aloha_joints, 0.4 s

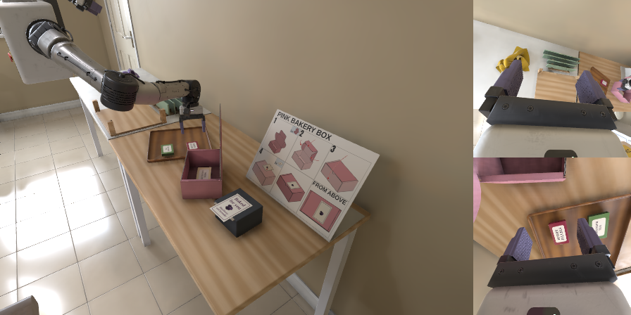R joints 36 70 -53 98 63 -88 -38, 429 -507 921, -10 -20 -97, -89 45 0, 80. L joints 59 103 -25 144 87 -61 -124, 358 358 1333, 80 -15 -58, -5 -98 18, 94. Torso joints 501. Base. Camera -70 -1465 1449, 52 67 -53, 79 -61 0
[1.028, 1.797, -0.438, 2.510, 1.526, -1.065, -2.163, 1.00, 0.634, 1.217, -0.929, 1.715, 1.104, -1.539, -0.657, 0.85, 0.501, 0.000, 0.000, 0.000]

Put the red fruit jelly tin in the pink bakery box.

[1.028, 1.796, -0.436, 2.511, 1.526, -1.065, -2.161, 1.00, 0.657, 1.052, -1.012, 1.658, 0.999, -1.527, -0.615, 0.85, 0.501, 0.000, 0.000, 0.000]
